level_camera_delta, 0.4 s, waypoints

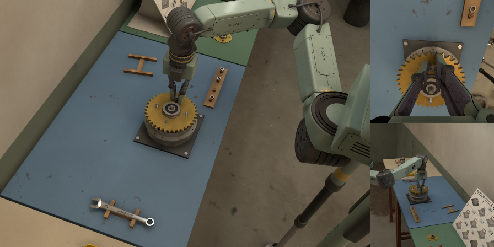R 41 798 728, 0 100 0, 97 0 -26, 12. Base. Camera 903, 6 79 61, 100 -8 0

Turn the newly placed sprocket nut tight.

R499500500500463500515 B500500500
